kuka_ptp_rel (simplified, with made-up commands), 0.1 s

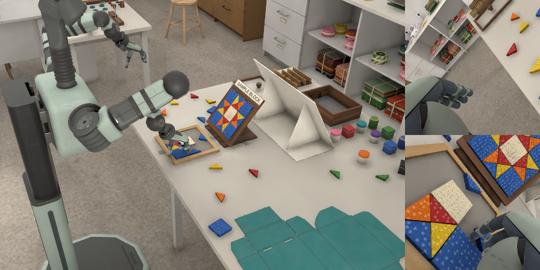R joints 117 12 50 131 62 33 26, 420 -93 876, 0 0 -100, 100 -4 0, 47, tips 12 -2 105, 12 77 106, 5 37 55, -8 35 49. L joints 164 77 39 118 77 5 -45, 441 400 1050, -1 0 -100, -99 -17 1, 81, tips 13 10 103, 18 -89 104, 3 -89 105, -11 -90 102. Torso joints 723. Base. Camera -160 -1357 1929, 39 72 -57, 88 -48 0

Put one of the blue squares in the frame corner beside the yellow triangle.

R: PTP_REL {A1 2.05, A2 1.31, A3 0.61, A4 1.30, A5 0.14, A6 -1.50, A7 0.28}
R: GRIP(47.1)
L: PTP_REL {A1 0.01, A2 -0.03, A3 0.01, A4 0.04, A5 0.01, A6 -0.01, A7 0.06}
